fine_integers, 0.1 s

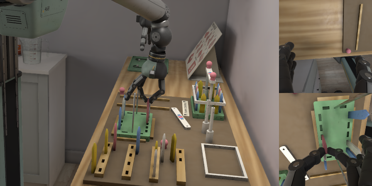R 537 -54 134, -11 -2 -99, -98 -17 11, 1, tips 0 -9 144, 23 77 145, 0 9 146, -23 78 145. L 407 426 228, 0 0 -100, 0 -100 0, 126, tips 0 76 145, 23 -74 147, 0 -74 147, -23 -74 147. Base. Camera 817 -1439 631, -21 92 -32, 97 24 7
53716,-5352,13384,23377,-19701,-1041,55,0,-898,14414,2303,7736,14512,0,926,14567,-2303,7792,14532,40667,42551,22823,-31374,1,-72,12610,0,7574,14486,2303,-7408,14653,0,-7408,14653,-2303,-7408,14653,0,0,0

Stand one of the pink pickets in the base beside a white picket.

53840,-5241,13203,23381,-19701,-1042,45,0,306,13804,2303,7821,14501,0,-1095,13560,-2303,7753,14550,40674,42547,22809,-31366,0,-53,12610,0,7575,14485,2303,-7409,14653,0,-7409,14653,-2303,-7409,14653,-6,9,-3
